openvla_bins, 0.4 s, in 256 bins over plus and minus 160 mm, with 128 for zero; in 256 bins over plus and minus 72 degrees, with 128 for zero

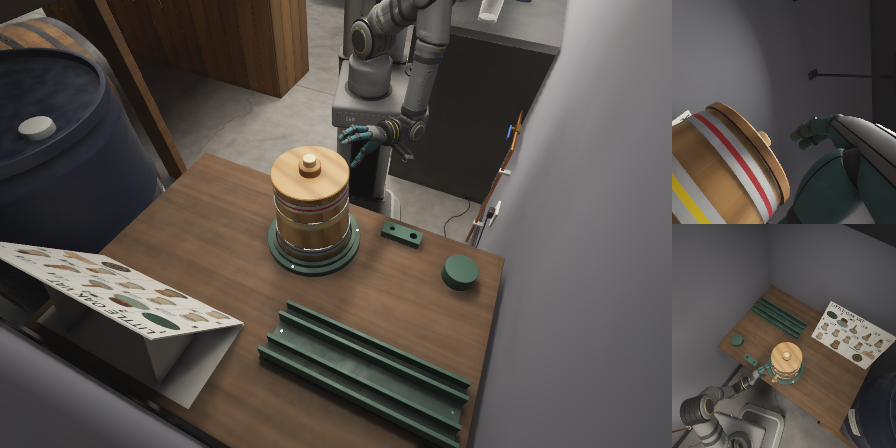R 27 -163 853, -79 61 0, -23 -30 -93, 81, tips 13 -21 98, 18 98 98, 3 100 99. Base. Camera 1557, 2 -63 -78

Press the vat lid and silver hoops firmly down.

120 135 128 128 128 128 255 128 128 128 128 128 128 128 128 128 128 128 128
